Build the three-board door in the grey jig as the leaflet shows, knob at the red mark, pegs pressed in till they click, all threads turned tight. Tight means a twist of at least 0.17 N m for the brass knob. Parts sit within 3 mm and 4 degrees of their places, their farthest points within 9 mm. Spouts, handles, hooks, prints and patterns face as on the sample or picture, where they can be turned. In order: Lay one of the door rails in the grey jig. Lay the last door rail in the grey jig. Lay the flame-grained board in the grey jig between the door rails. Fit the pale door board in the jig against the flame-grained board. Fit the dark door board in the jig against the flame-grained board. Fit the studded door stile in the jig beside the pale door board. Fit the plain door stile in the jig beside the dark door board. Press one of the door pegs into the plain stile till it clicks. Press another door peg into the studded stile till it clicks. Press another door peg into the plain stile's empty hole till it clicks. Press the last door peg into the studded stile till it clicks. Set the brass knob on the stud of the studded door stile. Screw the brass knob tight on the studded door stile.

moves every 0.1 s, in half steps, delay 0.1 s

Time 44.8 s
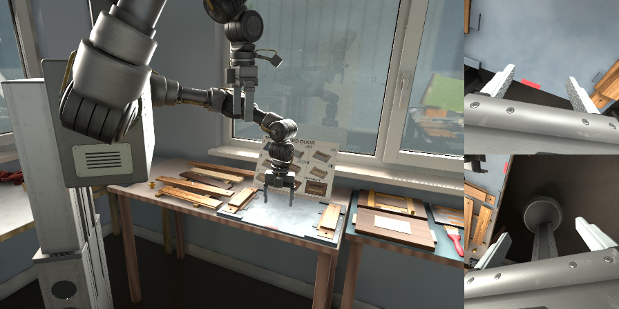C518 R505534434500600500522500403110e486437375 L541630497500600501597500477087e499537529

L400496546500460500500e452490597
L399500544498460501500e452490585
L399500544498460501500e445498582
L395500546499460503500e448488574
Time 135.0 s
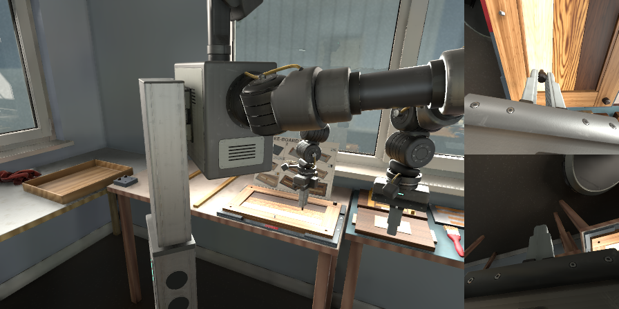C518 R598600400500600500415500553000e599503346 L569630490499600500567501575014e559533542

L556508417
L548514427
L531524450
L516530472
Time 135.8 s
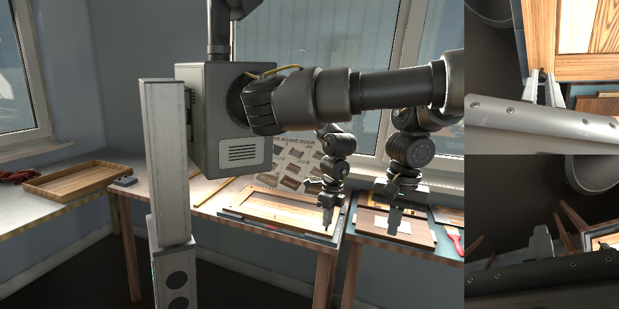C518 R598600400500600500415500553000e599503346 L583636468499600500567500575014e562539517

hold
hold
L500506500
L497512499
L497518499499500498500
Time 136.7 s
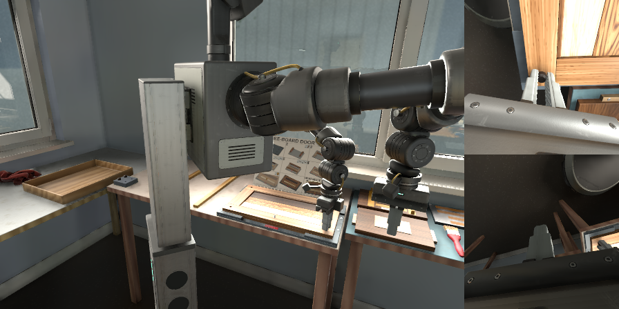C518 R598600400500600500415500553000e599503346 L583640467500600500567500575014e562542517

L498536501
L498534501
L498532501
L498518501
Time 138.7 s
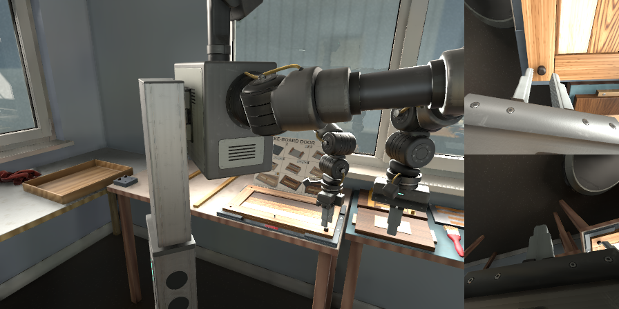C518 R598600400500600500415500553000e599503346 L583635467500600500567500575030e562539517

B496500503
B483500513
B468499524
L491494500 B459499531
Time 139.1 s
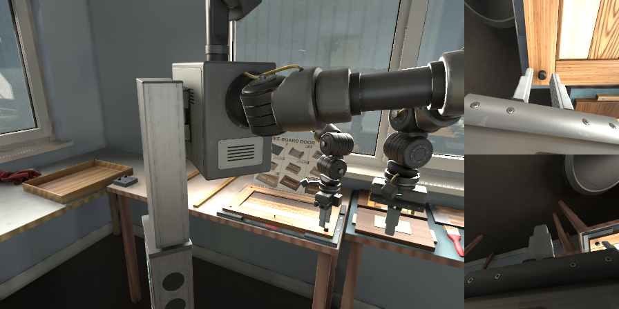C518 R596601401500600500414500550000e598503347 L579636468499600500565501576030e558539518

R487494501 B459499530
L496498500 B469499522
B486500511
R514508501
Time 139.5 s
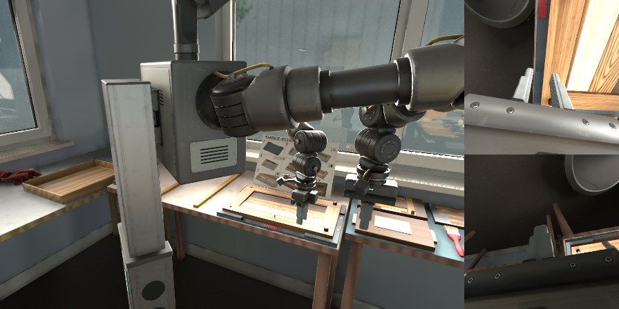C518 R582599404501600500410501543000e591503351 L560634470501600500558499581030e537539518

L513506502
hold
hold
hold
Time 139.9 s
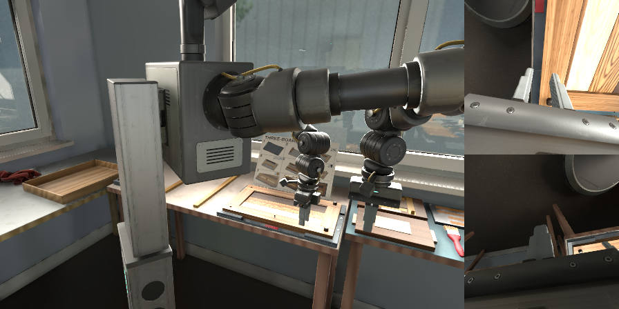C518 R585601405500600500410500543000e591503351 L563636470500600500558500581030e536539518

hold
hold
hold
hold
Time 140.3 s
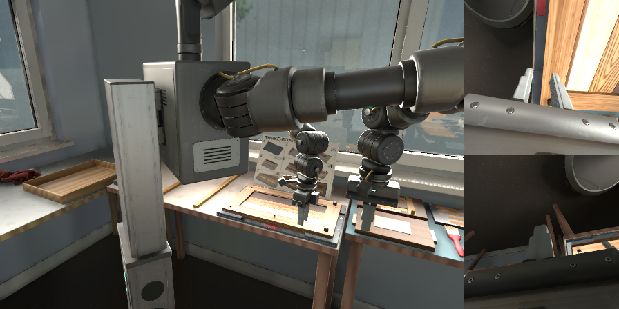C518 R584600404500600500410500543000e591503351 L562635470500600500558500581030e536539518

hold
L481480520
L464466541
L446470563
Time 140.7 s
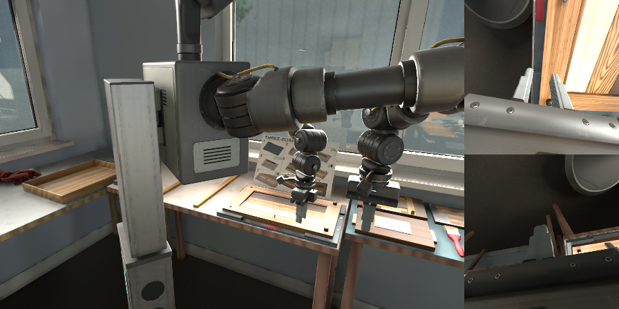C518 R584600404500600500410500543000e591503351 L560633473500600500558500581030e536538520

L431484576500502500500
L425494582e466492593
L422498581e460492592
L422500577e456498585
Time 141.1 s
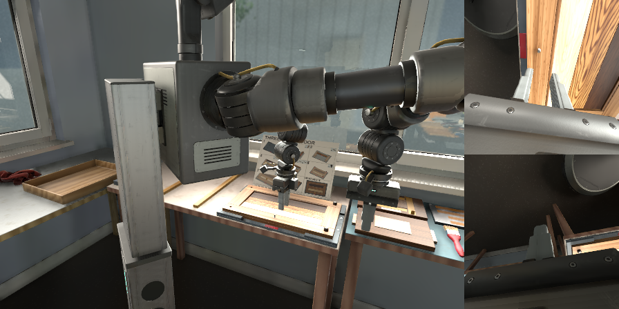C518 R584600405500600500410500543000e591503351 L545629489501600500559499581030e531535539

L421500575501502502500e451500583
L421502575e447498581
L419502576e441496582
L417500573
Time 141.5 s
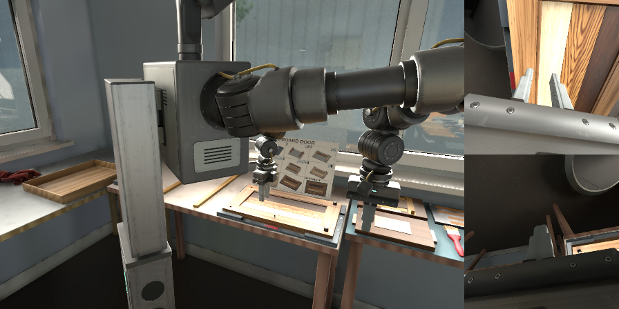C518 R584600404500600500410500543000e591503351 L528630506501600500560499580030e520535558

L414500572500502500500
L413500570
L413500570
L412500568501502502500
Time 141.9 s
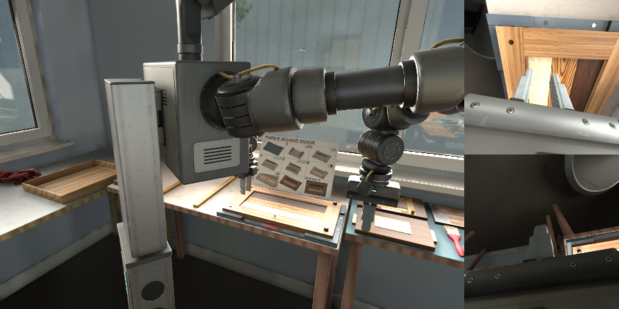C518 R584600404500600500410500543000e591503351 L510629521501600500561499580030e505535574

L411500567e396496564
L410500565e384494559
L409500563e370494554
L407502560500502500500e355496544
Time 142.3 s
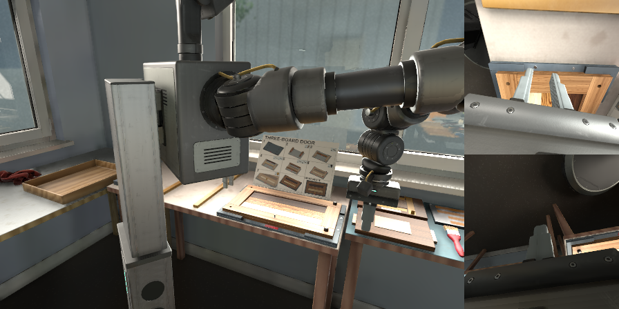C518 R584600404500600500410500543000e591503351 L491629536500600500561500579030e482535588

L406502558e342490535
L404500557
L404498557500502500500
L403500556
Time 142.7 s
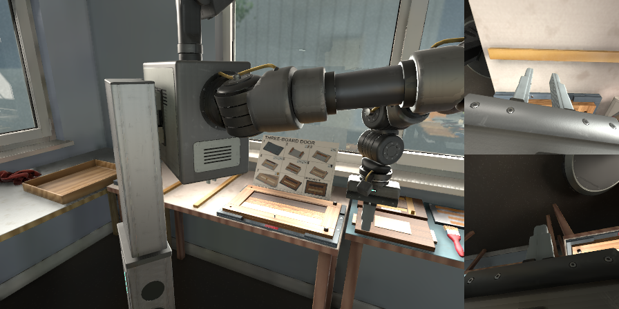C518 R584600405500600500410500543000e591503351 L471630549500600500562500578030e448533596

L404500553
L401500552501502502500
L402500549
L401500548
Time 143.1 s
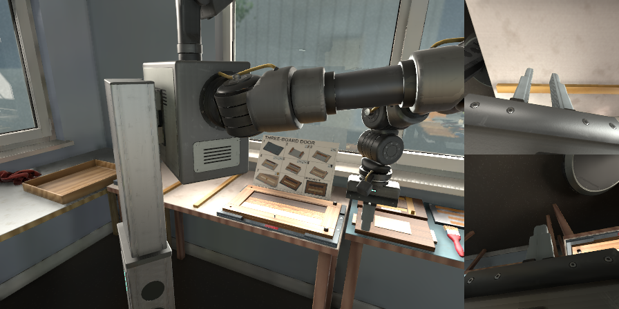C518 R584600405500600500410500543000e591503351 L453630559500600500563500578030e411527591

L400498546500502500500e374470425
L399498544e389476418
L399500544
L398500542500502500500
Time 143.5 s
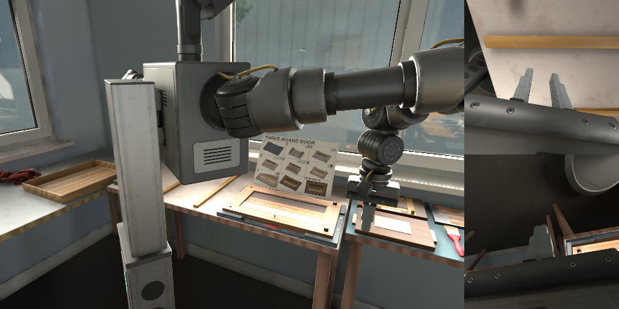C518 R584600404500600500410500543000e591504351 L431630569500600500564500577030e384521575

L398500540
L396500539e448478437
L396500536e460488447
L398500535500502500500
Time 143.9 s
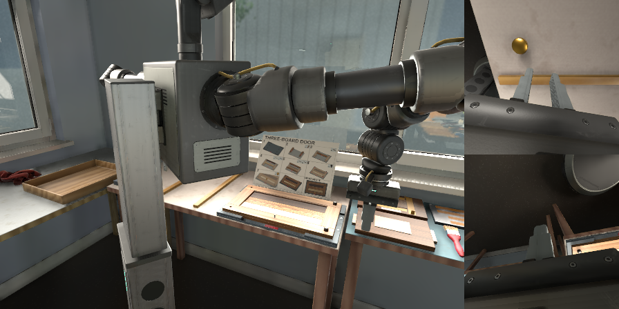C518 R584600405500600500410500543000e591503351 L406630580500600499564500577030e370515561

L396500536
L393498534501502502500
L396500532
L395502530e491500484
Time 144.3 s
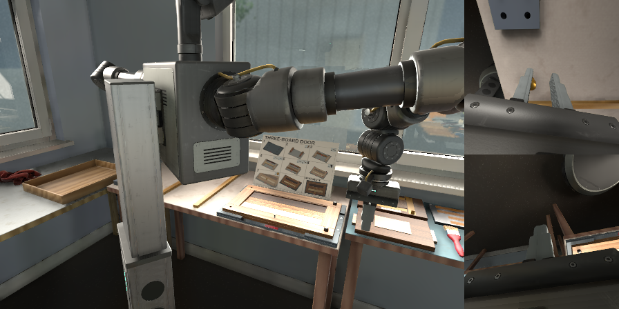C518 R584600405500600500410500543000e591503351 L384630587500600500566500576030e365512553

L395506530502502499500e491512489
L399514528
L410524524
L432538518
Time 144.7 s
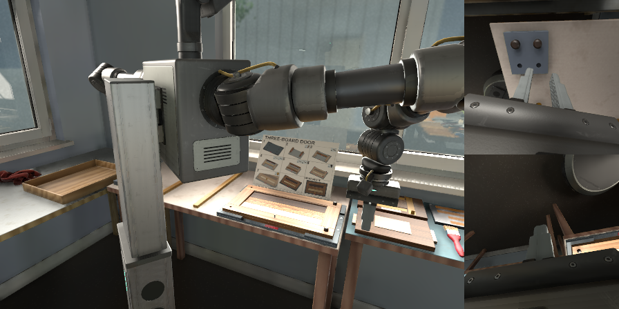C518 R584600404500600500410500543000e591503351 L362632593501600500566499575030e364514552

L454542512
L476528507499502503500
hold
L500498500501500502500
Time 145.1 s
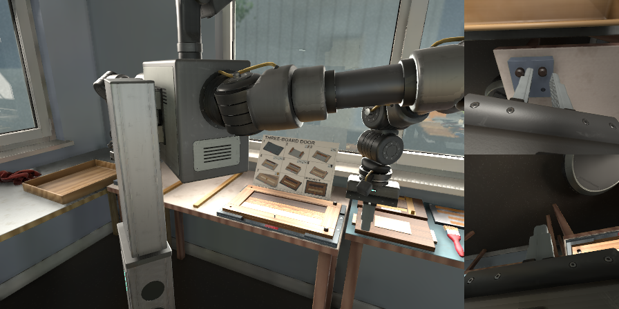C518 R584600405500600500410500543000e591503351 L353639596500600500567500574030e366522555

L502498499
L502502499
L502514499
L504524500e500524496
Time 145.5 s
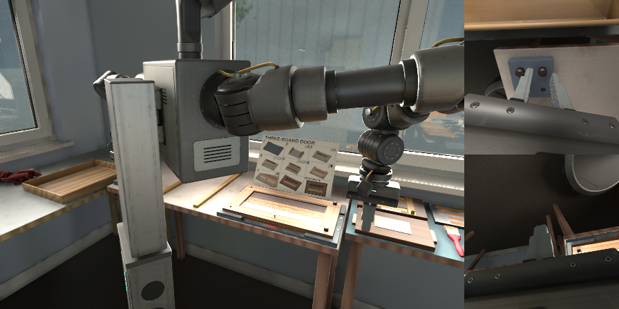C518 R584600404500600500410500543000e591503351 L354639596500600500567500574030e366522555

L504526500e497532495
L502520499e498526492
L499510498
L500504500
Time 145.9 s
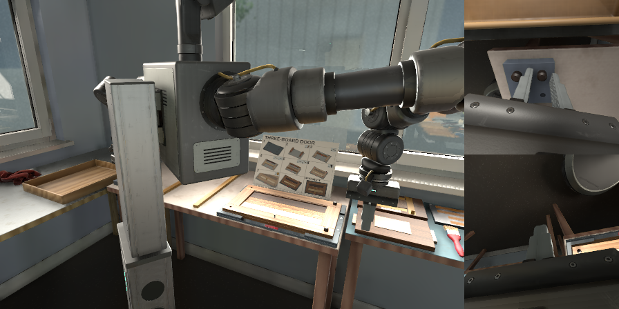C518 R584600405500600500410500543000e591503351 L354644596500600500567500574030e365527554

hold
hold
L500500500500500500470
hold
hold
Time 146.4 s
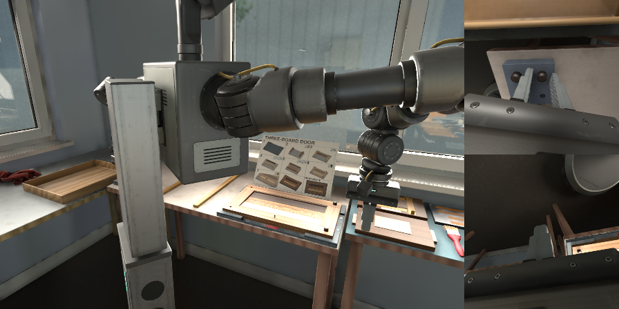C518 R584600405500600500410500543000e591503351 L354644596500600500567500574030e366528554

hold
hold
hold
L500494500
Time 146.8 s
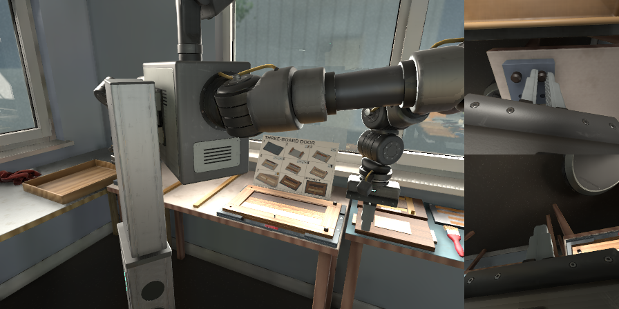C518 R584600405500600500410500543000e591503351 L354644596500600500567500574014e366528554

L500474500e490488487
L503452498e485472474
L528442493
L557444486
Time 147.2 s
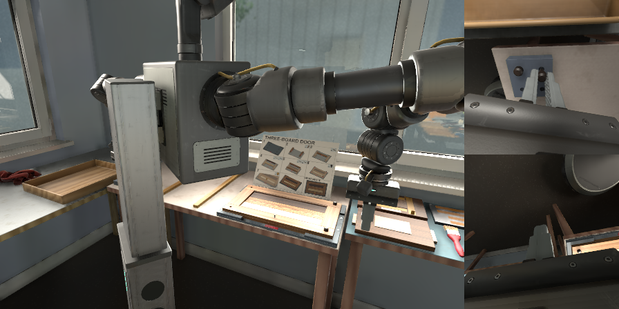C518 R584600405500600500410500543000e591503351 L355637596500600500567500575014e364525552

L582460483
L598476483
L606490481
L607498478
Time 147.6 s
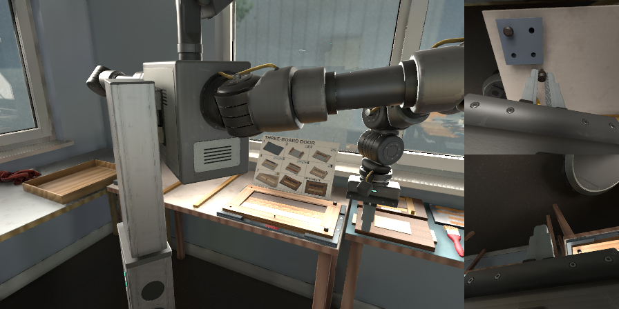C518 R584600404500600500410500543000e591503351 L373630592500600501567500574014e362517549

L607502478
L608500480
L607500478
L610500479
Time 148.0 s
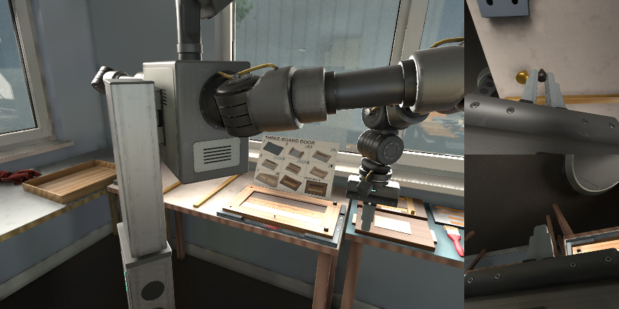C518 R584600404500600500410500543000e591503351 L396630587500600501567500574014e365517553

L608500480
L606500481
L607500478e552520563
L609500477e564522567
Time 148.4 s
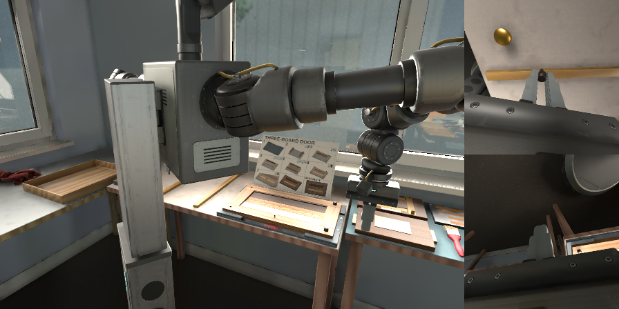C518 R584600405500600500410500543000e591503351 L420630582500600500567500574014e374520565

L608500480
L608500480
L607500478
L607500478
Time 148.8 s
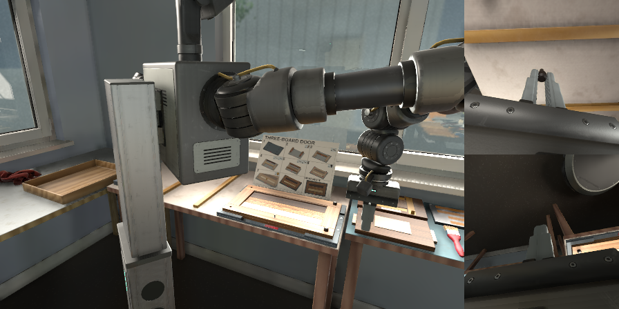C518 R584600404500600500410500543000e591503351 L440630578500600500567500574014e391524580

L609500477
L607500478
L608500480e631504540
L608500480
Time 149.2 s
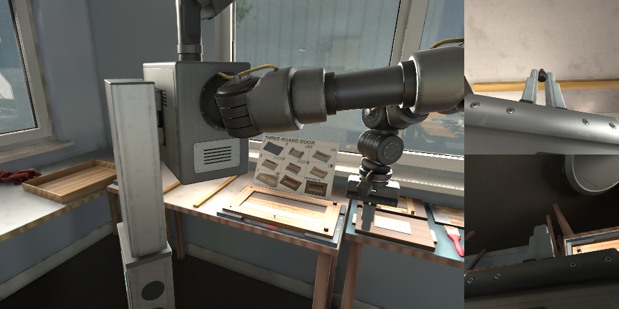C518 R584600405500600500410500543000e591503351 L466630572500600500567500574014e416526593

L608498480
L606500476
L607498478
L607500478
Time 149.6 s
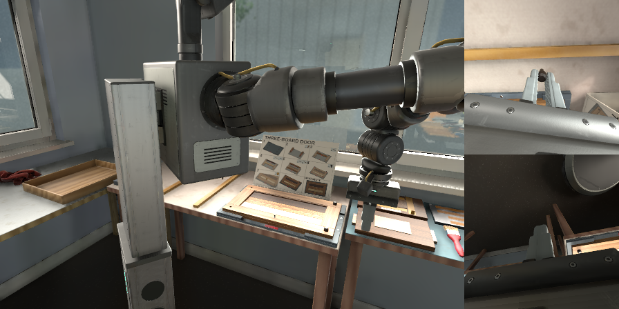C518 R584600405500600500410500543000e591503351 L489630567500600500567500574014e444527597

L605502479e612498487
L602504481
L593506481
L578514483
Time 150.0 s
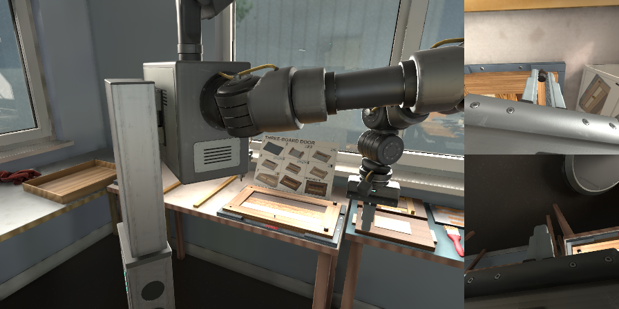C518 R584600404500600500410500543000e591503351 L512630563499600500567500574014e468528594

L554524490
L531528494
L511520499
hold
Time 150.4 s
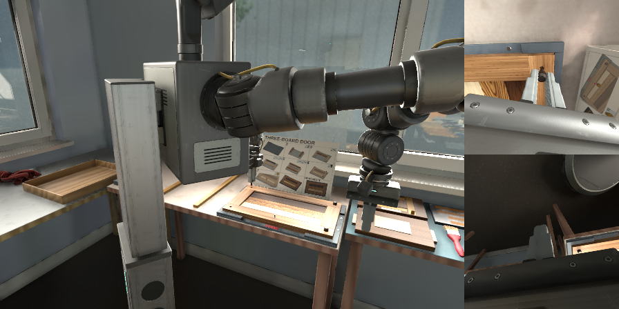C518 R584600404500600500410500543000e591503351 L522635560499600500567500574014e480531590

L500500500
hold
hold
hold
L497506499
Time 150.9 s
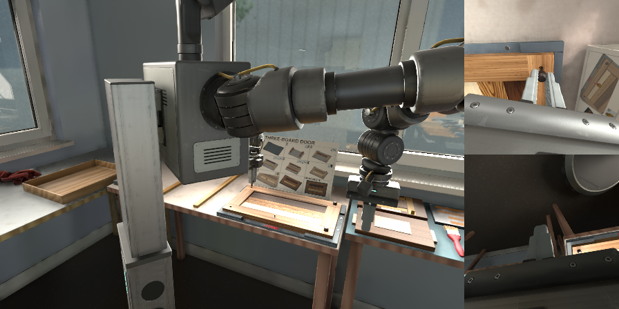C518 R584600404500600500410500543000e591503351 L522635561500600500567500574014e481532589

L496514498
L496520498
L499522498
L500526500
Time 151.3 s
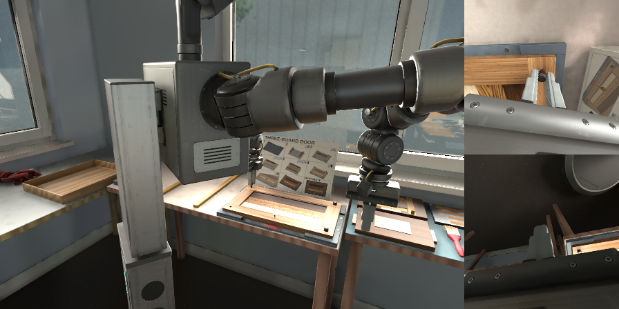C518 R584600404500600500410500543000e591503351 L522638560500600500567500574014e481534589

L499534498
L499532498
L499534498
L497534499
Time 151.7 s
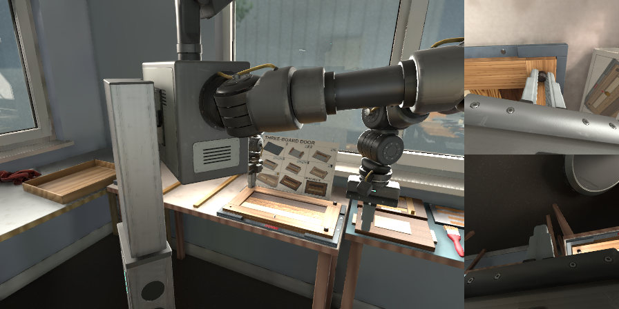C518 R583600404500600500410500543000e591503351 L522642560500600501567499574014e481537588

L497532499497500499500
L497518499
L497504499e501492502
L497502499e504492500
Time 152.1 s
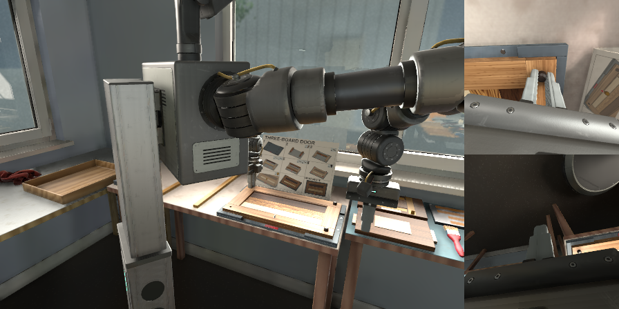C518 R584601404500600500410500543000e591504351 L522642560501600501567499575014e481537588

Le502500499
hold
hold
L499502498498500501516
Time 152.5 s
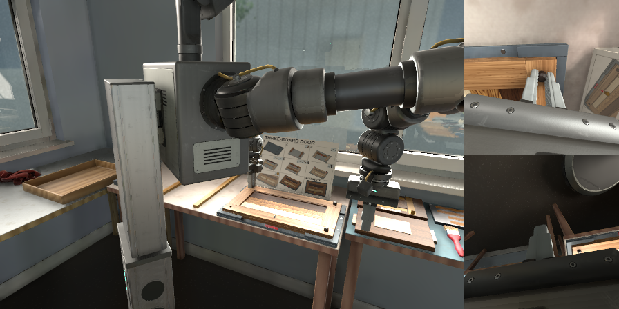C518 R584600404500600500410500543000e591503351 L522642560501600500567499574014e481536589

hold
hold
L500500500500500500500
L498494501
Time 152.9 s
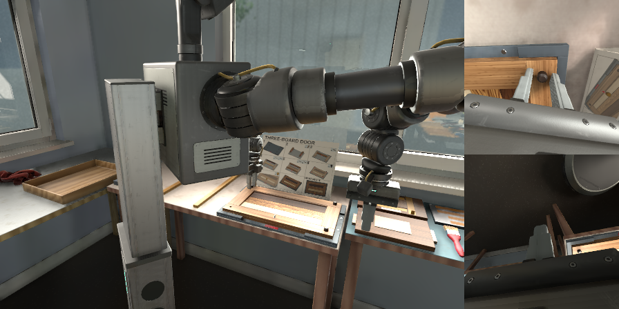C518 R584600404500600500410500543000e591503351 L522642560500600500567500574030e481536588

L489466501
L474440503
L440442509
L408462513
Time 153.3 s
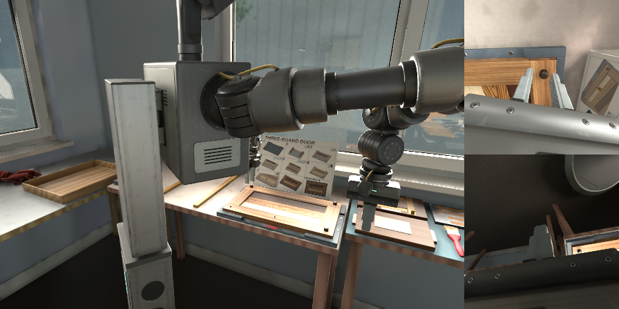C518 R584600405500600500410500543000e591503351 L518634561501600500567500574030e478532590

L392480516
L387492516e395490518
L387498516e391492511
L389500515
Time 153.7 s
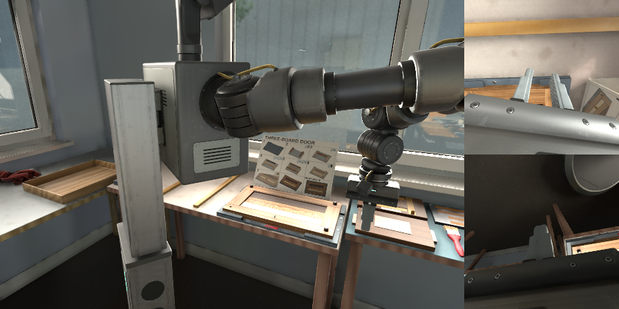C518 R584600405500600500410500543000e591503351 L495630565501600500567500574030e457528596

L389500515
L389500515
L387500516
L389500515
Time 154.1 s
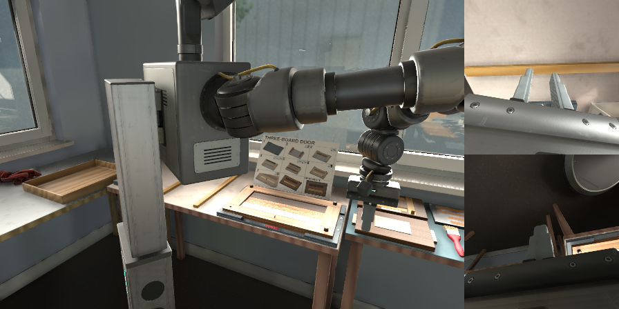C518 R584600404500600500410500543000e591503351 L471630568501600500567500574030e430527596

L391500514
L389500515
L387500516
L389500515
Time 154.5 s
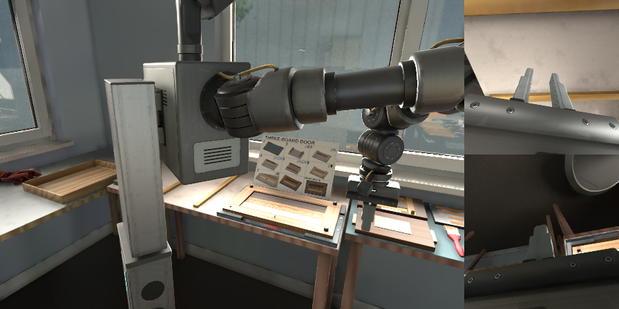C518 R584600405500600500410500543000e591503351 L447630572501600500567500574030e401525587

L389500515
L389500515
L389500515
L389500515
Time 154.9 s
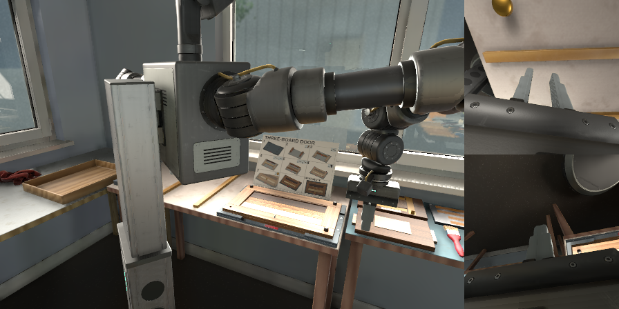C518 R584600405500600500410500543000e591503351 L423630575501600500567500575030e379520571

L389500515e442482427
L389500515
L392500516
L389498515501500502500
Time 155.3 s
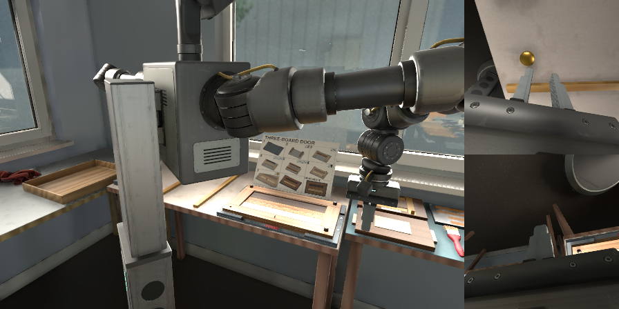C518 R584600404500600500410500543000e591503351 L399630579501600500567500575030e366515556

L388498518e471494450
L389500515e474502455
L391502514e486500471
L389506515e493502483
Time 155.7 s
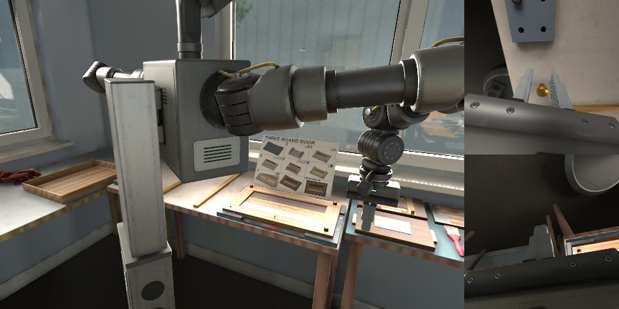C518 R584600404500600500410500543000e591503351 L375630583500600500567500574030e360513546

L396514516
L406524512
L428538511
L452542509
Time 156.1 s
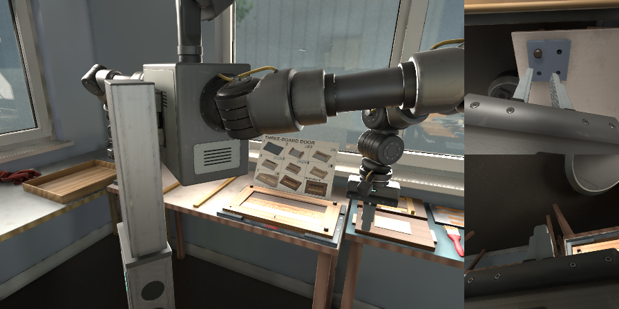C518 R584600404500600500410500543000e591504351 L354634586500600500567500574030e360516544

L475526505
L494508501
hold
hold
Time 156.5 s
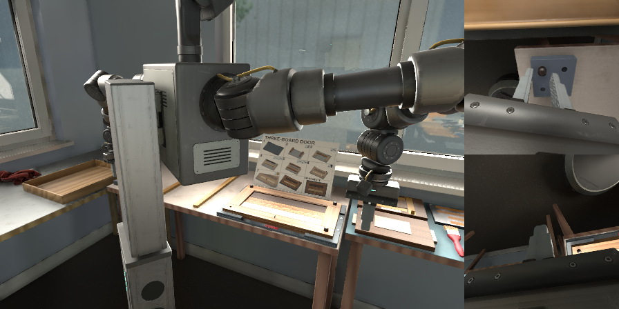C518 R584600405500600500410500543000e591504351 L349639587500600500567500574030e360521546

L500500500
hold
L499508503e498512501
L501520502e498530492
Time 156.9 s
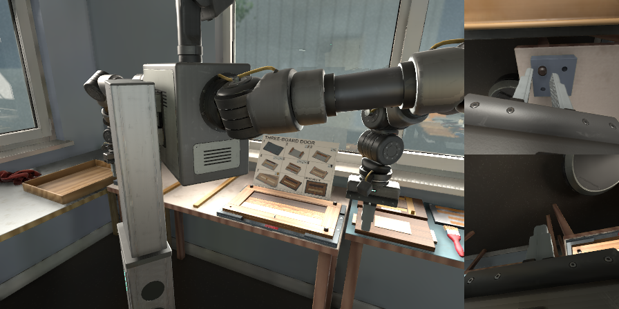C518 R584600405500600500410500543000e591504351 L349639587500600500567500574030e360521546

L500526500e497538495
L500526500e500532493
L500518500e500524496
hold
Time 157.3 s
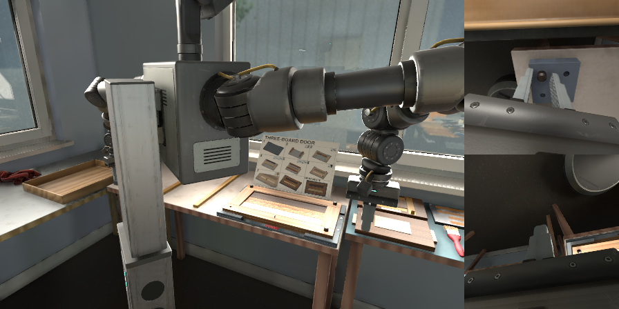C518 R584600405500600500410500543000e591503351 L349644587500600500567500574030e360528545

hold
hold
hold
L500500500500500500470
hold
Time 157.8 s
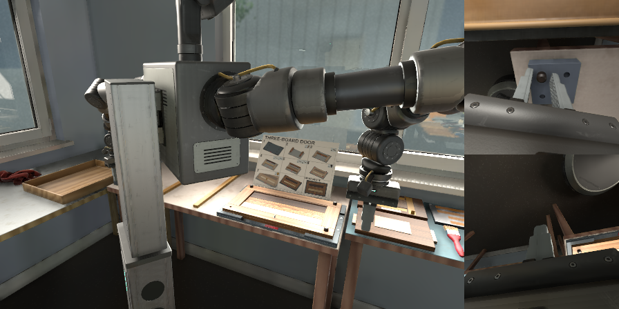C518 R584600404500600500410500543000e591503351 L349644587500600500567500574030e360529545

hold
hold
L500496500
L500474500
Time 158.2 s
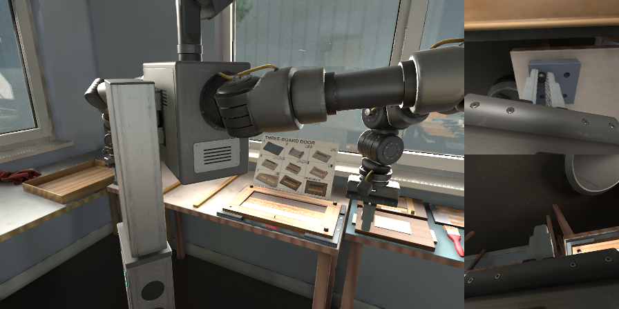C518 R584600405500600500410500543000e591503351 L349644587500600500567500574014e360529545

L505450497
L527440487
L557444479
L584460473
